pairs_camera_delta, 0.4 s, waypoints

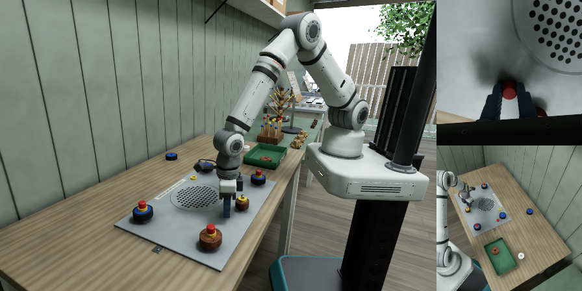R 26 202 747, -1 94 33, 3 -33 94, 21. Base. Camera 448, 2 -95 -32

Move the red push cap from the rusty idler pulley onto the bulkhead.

position x=+1 y=+0 z=+0 rotation rx=-0.4 ry=+0.0 rz=+0.2 grip=+13 | base forward=+0 left=+0 turn_left=+0.0
